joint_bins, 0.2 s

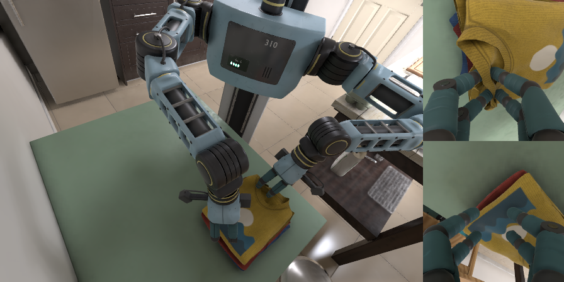R joints 90 -3 -95 53 -80 74 39, 545 95 102, 3 24 -97, -96 -26 -9, 35, tips 19 -26 131, 19 25 131, -19 26 131, -19 -25 131. L joints 79 72 -88 134 -104 66 34, 399 173 86, 23 -27 -93, 82 -46 34, 0, tips 18 2 130, 19 -12 130, -19 -7 132, -19 9 133. Torso joints 648. Base. Camera 739 58 596, -64 -13 -76, -36 92 14

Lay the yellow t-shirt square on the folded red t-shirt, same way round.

126 134 130 132 129 121 154 81 128 128 128 128 128 128 128 128 128 128 128 128 128 128 128 128 128 128 128 0 128 128 128 128 128 128 128 128 128 128 128 128 128 128 128 128
